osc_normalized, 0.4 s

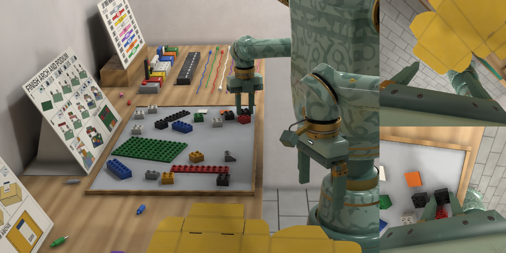R 95 -475 31, 1 -1 -100, -99 15 -1, 31. L 318 319 168, 0 0 -100, -1 -100 0, 110. Base. Camera 905 1207 736, -32 -87 -37, -93 36 -6

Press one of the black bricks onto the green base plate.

[0.291, 0.025, 0.221, -0.003, -0.001, 0.200, 1.00, 0.000, 0.000, 0.000, 0.000, 0.000, 0.000, -1.00, 0.000, 0.000, 0.000]
